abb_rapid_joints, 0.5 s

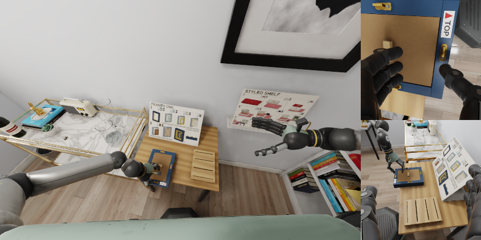R joints -36 62 45 116 -67 43 125, 399 -326 429, 30 89 -34, 95 -30 7, 126, tips 0 -75 145, 23 74 147, 0 74 147, -23 74 147. L joints 38 52 -82 112 -45 -38 111, 377 157 61, 17 -22 -96, -95 22 -22, 53, tips 0 36 145, 23 -34 147, 0 -34 146, -23 -34 147. Torso joints 907. Base. Camera 132 -4 843, 66 -2 -75, -3 -100 0
T_ROB_R: MoveAbsJ [-35.6,62.3,45.3,115.8,-67.1,43.1,124.9], vmax, fine, tool0;
T_ROB_R: g_MoveTo 126.1;
T_ROB_R: Set_thumb [0.0,-75.3,145.1];
T_ROB_R: Set_index [23.0,73.6,146.7];
T_ROB_R: Set_middle [0.0,73.6,146.7];
T_ROB_R: Set_ring [-23.0,73.6,146.7];
T_ROB_L: MoveAbsJ [37.7,51.5,-81.7,111.8,-45.3,-38.0,111.5], vmax, fine, tool0;
T_ROB_L: g_MoveTo 52.6;
T_ROB_L: Set_thumb [0.0,36.3,145.2];
T_ROB_L: Set_index [23.0,-33.8,146.5];
T_ROB_L: Set_middle [0.0,-34.0,146.3];
T_ROB_L: Set_ring [-23.0,-34.1,146.7];
Set_torso [906.9];
Set_base [0.0,0.0,0.0];

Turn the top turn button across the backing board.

T_ROB_R: MoveAbsJ [-35.5,62.5,44.9,115.6,-66.9,43.1,124.9], vmax, fine, tool0;
T_ROB_L: MoveAbsJ [31.1,52.3,-86.4,115.4,-21.8,-47.7,94.9], vmax, fine, tool0;
T_ROB_L: g_MoveTo 45.6;
T_ROB_L: Set_thumb [0.0,31.4,144.8];
T_ROB_L: Set_index [23.0,-29.9,146.1];
T_ROB_L: Set_middle [0.0,-30.9,145.8];
T_ROB_L: Set_ring [-23.0,-30.6,146.6];
Set_base [-0.1,0.0,0.0];
